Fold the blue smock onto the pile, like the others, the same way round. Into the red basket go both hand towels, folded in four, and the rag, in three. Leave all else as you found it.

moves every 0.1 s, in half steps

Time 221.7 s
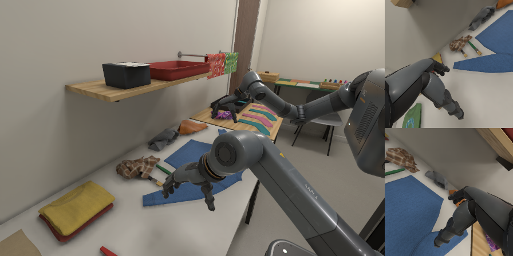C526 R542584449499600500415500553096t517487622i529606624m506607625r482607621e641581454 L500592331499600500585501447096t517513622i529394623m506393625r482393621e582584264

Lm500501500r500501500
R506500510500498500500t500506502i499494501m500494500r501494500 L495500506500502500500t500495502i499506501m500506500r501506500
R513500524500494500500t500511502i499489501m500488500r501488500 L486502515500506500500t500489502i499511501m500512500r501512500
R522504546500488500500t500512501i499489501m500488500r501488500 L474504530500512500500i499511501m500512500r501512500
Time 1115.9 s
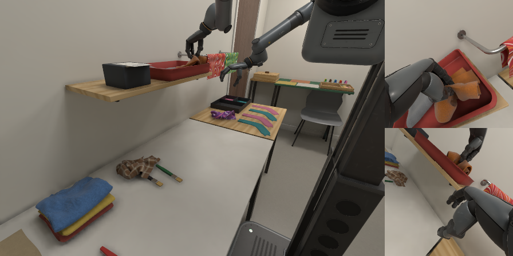C526 R554548508466594503406466507067t517505623i527588624m506589624r484588621e657451499 L503515499496600503587505450002t513465623i524447625m506444626r487451621e525438398

L501500498498500499500
L500496500496502503500
L497492501494506508500
L496486500489512513500
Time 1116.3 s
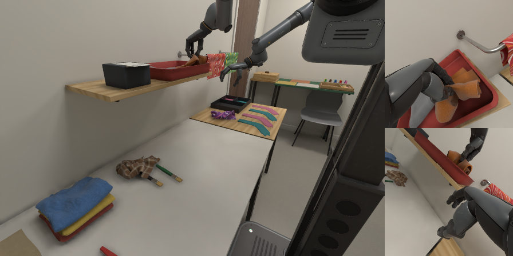C526 R554548508466594502406466507067t517505623i527588624m506589624r484588621e657451499 L503514499492600499585507447002t513465623i524447625m506444626r487451621e526438399

L496482500486514515500
L493482501485514517500
L491484500484514519500
L491482500484516519500
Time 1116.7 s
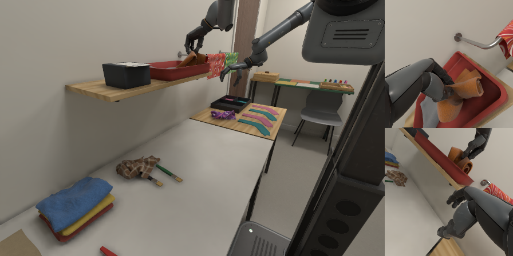C526 R554548508466594502406466507067t517505623i527588624m506589624r484588621e657451499 L501510499478597490577511437002t513465623i524447625m506444626r487451621e528438400

L492482498486516520500
L490482497486514520500
L488484496486514520500
L488484496488514521500
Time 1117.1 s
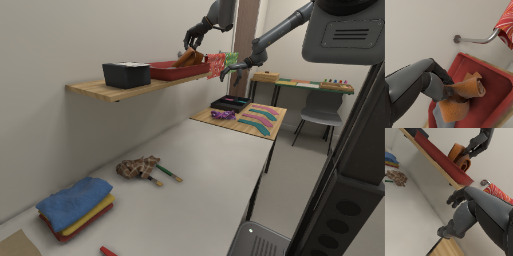C526 R554548508466594502406466507067t517505623i527588624m506589624r484588621e657451499 L498506498463591483568514428002t514464623i524447625m506444626r487452621e531436401

L488484496488514521500
L486484497488514521500e500500500
L484484497488512521500i498525487e496502498
L487488496489510517500
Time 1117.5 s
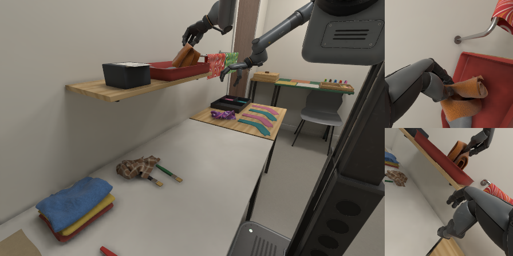C526 R554548508466594502406466507067t517505623i527588624m506589624r484588621e657451499 L494503497448583479558517421002t514464623i524447625m506444626r487452621e531436401

L491490496492508512500
L496494498t509459478
L498496499499502502500
hold
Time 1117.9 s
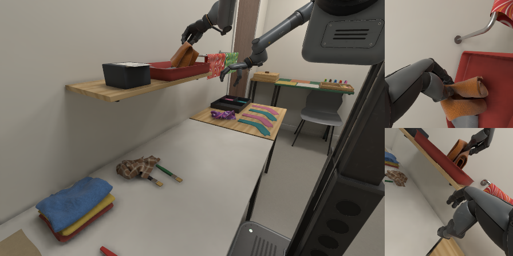C526 R554548508466594502406466507067t517505623i527588624m506589624r484588621e657451499 L493502497444580479555517418002t514464623i524447625m506444626r487452621e531435401

hold
hold
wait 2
L496498498499502502500
L490498497499504502500
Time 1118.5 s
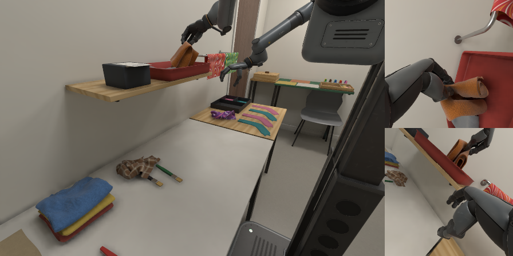C526 R554548508466594502406466507067t517505623i527588624m506589624r484588621e657451499 L493501497443580479554517418002t514464623i524447625m506444626r487452621e531435401

L481496497500508504500
L475496497500512504500
L473496496500512504500
L474500494500512504500t509459478e478500485
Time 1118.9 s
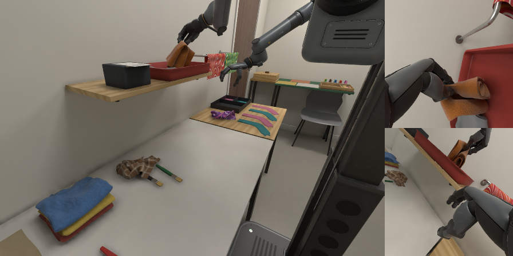C526 R554548508466594502406466507067t517505623i527588624m506589624r484588621e657451499 L488501497439578484547519414002t514464623i524447625m506444626r487453620e528434398

L474502494500510504500e474508485
L476502495500508504500m500518491e476510486
L485506499500508504500
L496512503502506505500
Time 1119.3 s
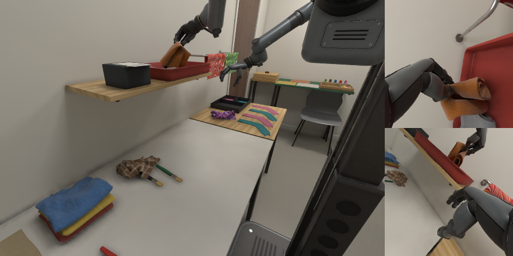C526 R554548508466594502406466507067t517505623i527588624m506589624r484588621e657451499 L483502496436576488541520411002t514464623i524446625m506444627r487453620e523435395

L506514505503504504500i498526487
L513516509
L517516511
L520518510501498498500
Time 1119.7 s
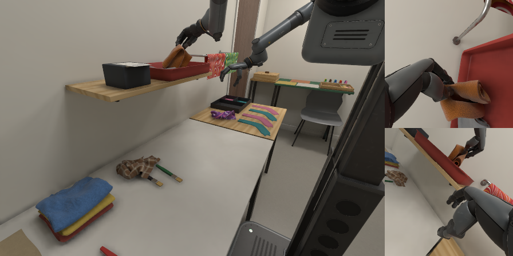C526 R554548508466594502406466507067t517505623i527588624m506589624r484588621e657451499 L486506498435575489540522411002t514464623i524447625m506444627r487453620e524438397

L521516508502498496500t509458477
L519514507503498495500
L519514507501496494500
L520514505501496494500
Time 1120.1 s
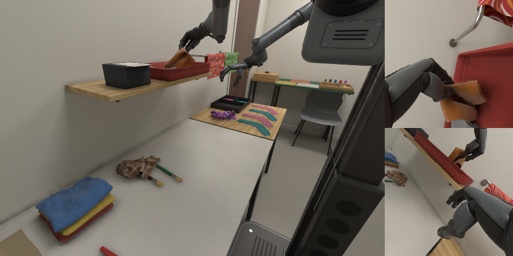C526 R554548508466594503406466507067t517505623i527588624m506589624r484588621e657451499 L490509500439578488543521412002t514464623i524447625m506444627r487453620e525440399

L518510504
L513506502502498496500
L506502501
hold
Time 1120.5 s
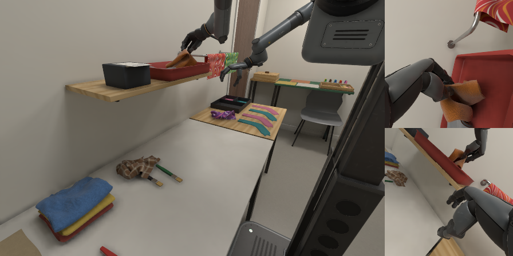C526 R554548508466594502406466507067t517505623i527588624m506589624r484588621e657451499 L493510500441580488545521413002t514464623i524447625m506444627r487453620e526441400

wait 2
L500500500
hold
L504502500500498496500
L510504498502494492500
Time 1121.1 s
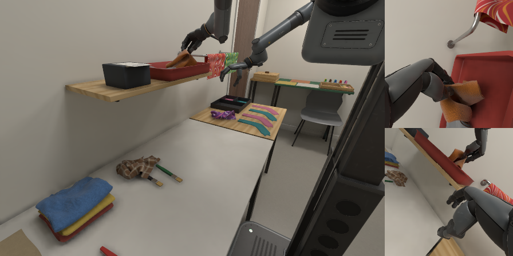C526 R554548508466594502406466507067t517505623i527588624m506589624r484588621e657451499 L493511500442581488546520414002t514464623i524447625m506444627r487453620e526442400

L514506498502490487500
L516508499502488483500
L516510499503486479500
L515512496506486478500
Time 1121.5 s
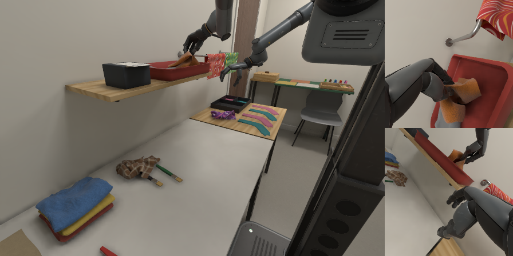C526 R554548508466594502406466507067t517505623i527588624m506589624r484588621e657451499 L497513500455588485556515419002t514465623i524447625m506445627r487453620e526443401

L512512493506486478500e495502497
L509510491506486478500e495500497
L506508492506486478500
L504508491506486478500
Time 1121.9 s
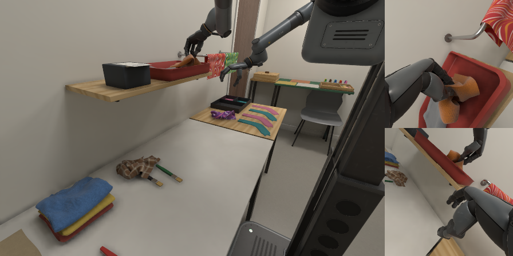C526 R554548508466594502406466507067t517505623i527588624m506589624r484588621e657451499 L499515499471595486566509426002t514465623i524448625m506445626r487454620e525444400

L504508491507486477500
L504510493506486478500i498525487
L501508494504488482500
L500506496504492488500
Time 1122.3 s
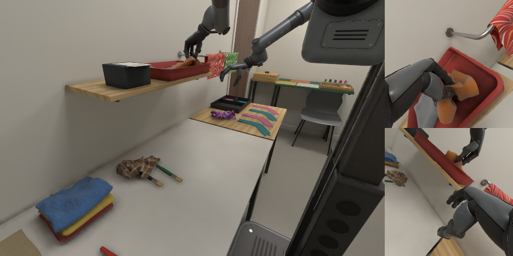C526 R554548508466594502406466507067t517505623i527588624m506589624r484588621e657451499 L500517497486598488574502433002t513465623i524448625m506445626r487454620e522446398

L500502496503496495500
hold
hold
hold
L496502498501498494500
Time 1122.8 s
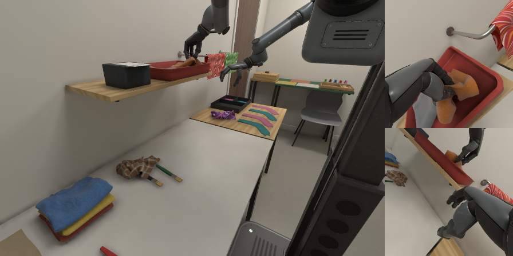C526 R554548508466594502406466507067t517505623i527588624m506589624r484588621e657451499 L500518497487598488574502433002t513465623i524448625m506445626r487454620e521446397

L493506496501496489500
L488510492501494485500
L485514490503494481500
L485514490503494479500
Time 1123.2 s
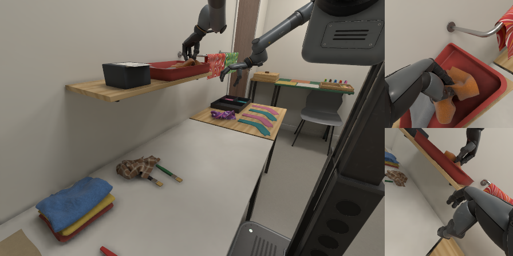C526 R554548508466594502406466507067t517505623i527588624m506589624r484588621e657451499 L499520496498599489577494436002t513465623i524448625m506445626r487454619e518448396

L484514492501494480500
L483516494498494481500
L487516496495496482500
L490514497495498487500
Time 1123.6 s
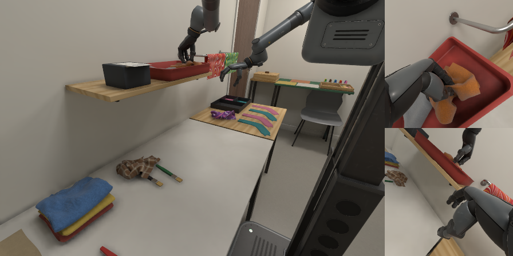C526 R554548508466594503406466507067t517505623i527588624m506589624r484588621e657451499 L496523494512599488577483439002t513465624i524448625m506445626r488454619e517452395

L492510498498498490500
L495506497498498495500
hold
hold
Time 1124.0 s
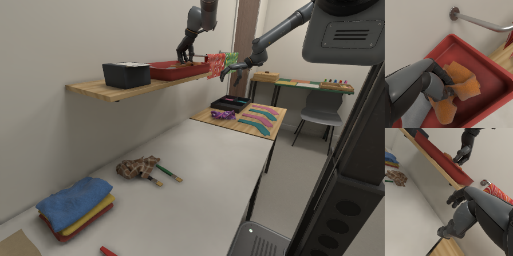C526 R554548508466594503406466507067t517505623i527588624m506589624r484588621e657451499 L495524494517598487577479440002t513465624i524449625m506445626r488454619e517454396

hold
hold
L500498500t509458478r500502499
L500492500t506471488i499512494m500506495r499493502
L500492500502500501500t504501499i501486501m500487499r498475503e501486498
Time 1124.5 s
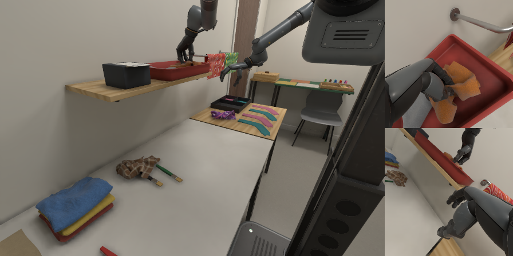C526 R554548508466594502406466507067t517505623i527588624m506589624r484588621e657451499 L495523494517598487577479440003t513465623i524447625m506443626r487451620e517454396

L500492500503500504500t503521500i503469501m500475499r497464502
L500492500503500504500t504527500i502474500m500479499
L500494500503500504500t502527500i502478498m500481499r498484499
L500494500503500504500t501511499i501492498m500492499r499493499
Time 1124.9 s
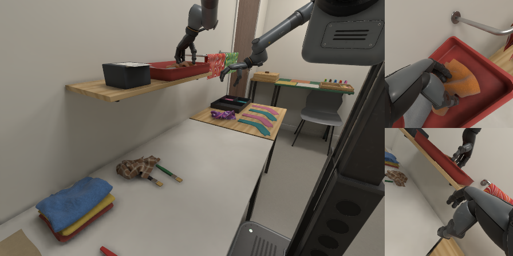C526 R554548508466594502406466507067t517505623i527588624m506589624r484588621e657451499 L495521494514598489578482440057t517491623i527417625m506418625r484418621e517451395

L498494499503500504500t500502500i500498499m500497500
L501496498503500504500i500501500r500499500
L501496498503500504500
L500494500503500504500t500499500
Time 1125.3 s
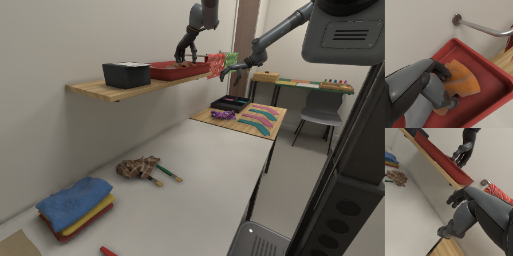C526 R554548508466594502406466507067t517505623i527588624m506589624r484588621e657451499 L495520494512599491578485439057t517490624i527417624m506417625r484416621e516450394

L500494500
L501496498503500504500
L502496496503500504500
L504494497503500504500
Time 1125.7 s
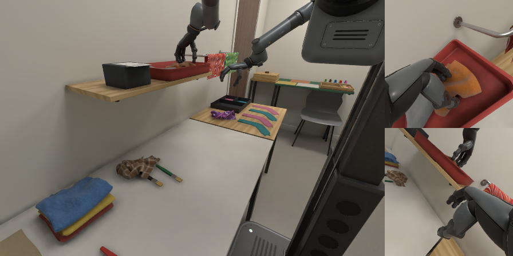C526 R554548508466594502406466507067t517505623i527588624m506589624r484588621e657451499 L495519494509599493578488439056t517490623i527417624m506417625r484416621e515448393

L503492499
L503492499503500504500
L503490499503500504500
L504488497503500504500
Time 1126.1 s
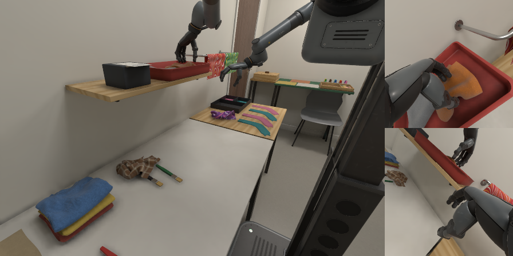C526 R554548508466594502406466507067t517505623i527588624m506589624r484588621e657451499 L496517494507600495579491439056t517490623i527417624m506417625r484416621e515447392

L504486496503500504500
L504482496504500504500
L504478496505500507500
L507472495507500508500
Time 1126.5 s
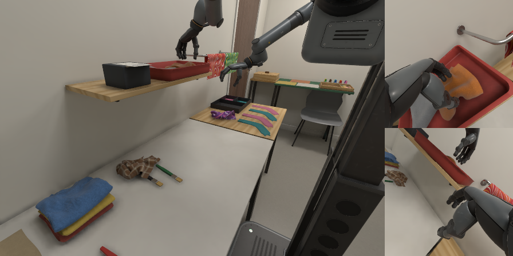C526 R554548508466594502406466507067t517505623i527588624m506589624r484588621e657451499 L497513493503600498579497439056t517490623i527417624m506417625r484416621e514443390

L510466494506500510500
L512460490508500511500e500464482
L518456486508500511500
L524454483510500512500
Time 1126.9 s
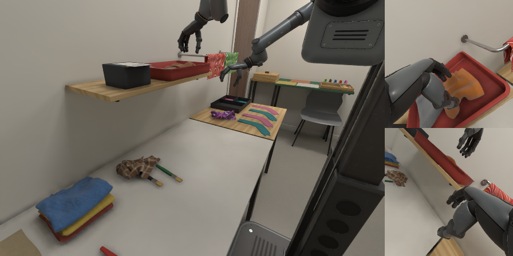C526 R554548508466594502406466507067t517505623i527588624m506589624r484588621e657451499 L499505491495600504579507439056t517490623i527417624m506417625r484416621e513436386

L529454481511500514500
L536458477511500514500
L538466477509500513500
L523480485507500508500
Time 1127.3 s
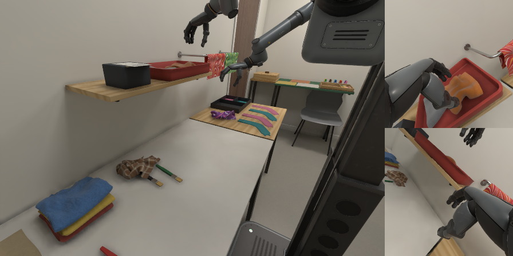C526 R554548508466594502406466507067t517505623i527588624m506589624r484588621e657451499 L507496487484598512577520440056t517490623i527417624m506417625r484416621e513429380

Le504486496
hold
L499502502
hold
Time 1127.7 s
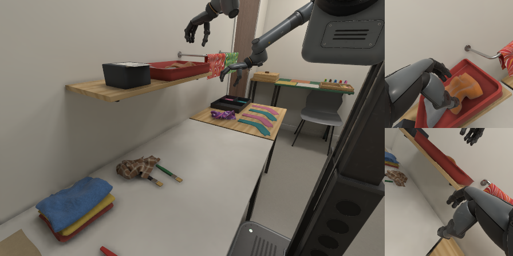C526 R554548508466594502406466507067t517505623i527588624m506589624r484588621e657451499 L507496487484598513577521440056t517490623i527417624m506417625r484416621e514427380

hold
L497498496500506500500t500497500i500502500m500501500r500503500
L495500493502514501500t500487499i499507500m500504499
L490502488504522502500t500497500i500502500m500501500
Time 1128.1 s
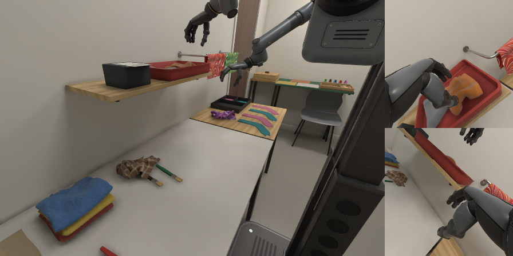C526 R554548508466594502406465507067t517505623i527588624m506589624r484588621e657451499 L506496486484598515573522435047t517483623i526421625m506419624r484419621e513427378

L487504487505528503500t500487499i499508500m500505500
L485506486505530503500t500504500i500499500m500501500
L485508486505530503500
L487508487506530501500
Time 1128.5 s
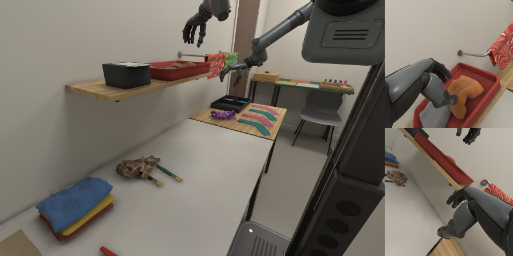C526 R554548508466594502406466507067t517505623i527588624m506589624r484588621e657451499 L503497483486597522556526422047t517484623i526421625m506421624r484419621e507430369

L488508488506532501500m500499500
L490510488505532503500e480516463
L488512488505530503500e481520466
L487514489506530501500e483520467
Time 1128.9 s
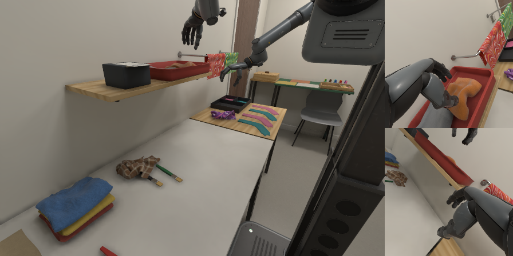C526 R554548508466594502406466507067t517505623i527588624m506589624r484588621e657451499 L501500481491595529536530412049t517486623i527420625m506420624r484419621e502434361

L487516489506530501500
L487514489505530503500
L488514488507530504500
L490516488508530502500
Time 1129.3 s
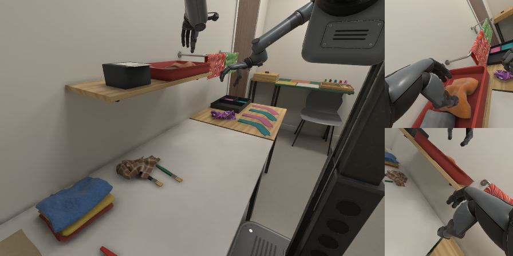C526 R554548508466594502406466507067t517505623i527588624m506589624r484588621e657451499 L498503479496594535515535407049t517486623i527420625m506420624r484419621e499439355

L489516490506530501500
L489518490506530501500
L487520489506530501500
L487522491507530499500
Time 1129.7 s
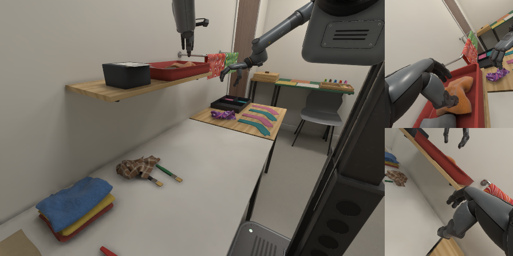C526 R554548508466594502406466507067t517505623i527588624m506589624r484588621e657451499 L496507477503592539493539408049t517486623i527420625m506420624r484419621e497444352

L487524491508530497500
L489532490508530497500
L491536491507530499500
L496540496505524498500
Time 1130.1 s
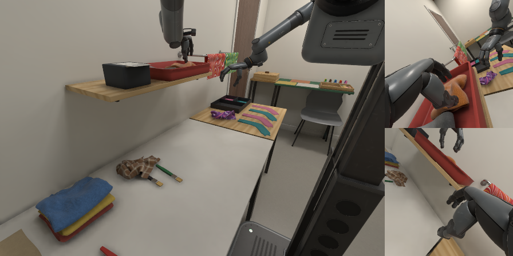C526 R554548508466594503406466507067t517505623i527588624m506589624r484588621e657451499 L494514475513590542474544414049t517486623i527420625m506420624r484419621e496450354

L498542499504516497500
L502544501
L502542501
L504534502
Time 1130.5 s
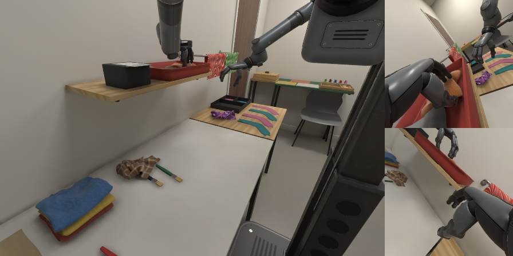C526 R554548508466594502406466507067t517505623i527588624m506589624r484588621e657451499 L495523476516589542470545416049t517486623i527420625m506420624r484419621e495457356

L502524501
L500514500
hold
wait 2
Lt500495500i500505500m500505500r500505500
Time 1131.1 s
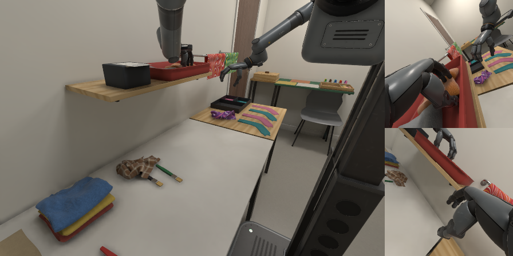C526 R554548508466594503406466507067t517505623i527588624m506589624r484588621e657451499 L495525476516589542470545416049t517486623i527420625m506420624r484419621e495460357

L500500500
L502502501r500505500
L502504501t500496500i500505500m500504500r500505500
L502504501m500504500r500505500
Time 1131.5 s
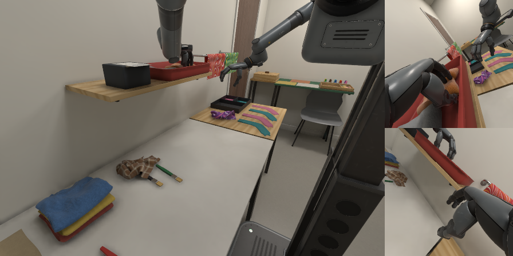C526 R554548508466594502406466507067t517505623i527588624m506589624r484588621e657451499 L495526476516589542470545416039t517481623i526426625m506425624r485425621e495460357

L499502502i500504500m500504500r501506500
L499502502t500497500i500504500m500504500r501506500
L500504500i500504500m500504500r501506500
L500504500t500497500i500504500m500505500r501506500
